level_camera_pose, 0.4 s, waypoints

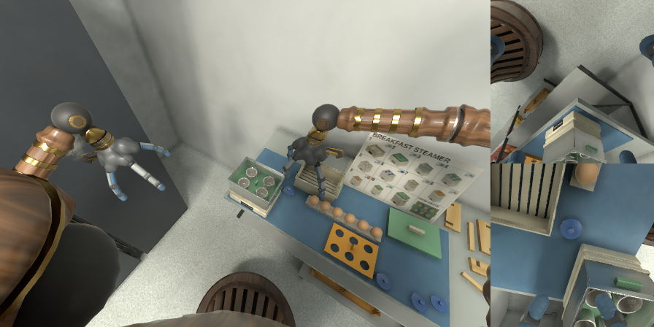R 232 657 473, -7 100 2, -89 -5 -46, 179, tips 0 -141 158, 140 0 160, 0 57 179, -58 0 179. L -379 593 404, 27 96 3, -76 20 62, 195, tips 0 110 179, 110 0 179, 0 -110 179, -110 0 179. Base. Camera 1688, 0 79 61, 100 0 0
R558664368493600502411495454179t500500500i500500500m500500500r500500500 L405648351527596503424520562195t500500500i500500500m500500500r500500500 B500500500

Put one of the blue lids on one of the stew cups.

R560668369493600501416495447179
